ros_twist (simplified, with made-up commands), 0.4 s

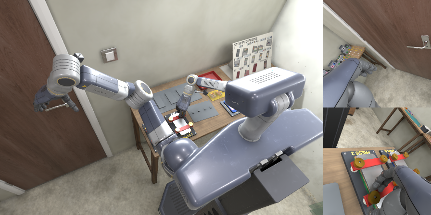R 461 -84 912, 0 0 -100, -61 79 0, 39, tips 14 20 124, 24 74 125, 6 73 125, -10 40 66, -21 39 59. L 424 528 1367, 0 0 -100, -59 -80 0, 96, tips 15 12 123, 21 -106 124, 4 -106 125, -13 -107 122, -28 -104 102. Base. Camera -95 392 1919, 53 -29 -80, -44 -90 4

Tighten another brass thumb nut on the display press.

right_twist: {linear: {x: 0.001, y: 0.001, z: 0.002}, angular: {x: 0.01, y: 0.00, z: 0.85}}
right_gripper: {position: 0.039}
right_thumb: {thumb_x: 0.000, thumb_y: 0.000, thumb_z: 0.000}
right_index: {index_x: 0.000, index_y: 0.000, index_z: 0.000}
right_middle: {middle_x: 0.000, middle_y: 0.000, middle_z: 0.000}
right_ring: {ring_x: 0.000, ring_y: 0.000, ring_z: 0.000}
right_little: {little_x: 0.000, little_y: 0.000, little_z: 0.000}
left_twist: {linear: {x: 0.000, y: 0.001, z: 0.000}, angular: {x: 0.00, y: 0.00, z: 0.00}}
left_gripper: {position: 0.096}
left_thumb: {thumb_x: 0.000, thumb_y: 0.000, thumb_z: 0.000}
left_index: {index_x: 0.000, index_y: 0.000, index_z: 0.000}
left_middle: {middle_x: 0.000, middle_y: 0.000, middle_z: 0.000}
left_ring: {ring_x: 0.000, ring_y: 0.000, ring_z: 0.000}
left_little: {little_x: 0.000, little_y: 0.000, little_z: 0.000}
cmd_vel: {linear: {x: 0.000, y: 0.000}, angular: {z: 0.000}}
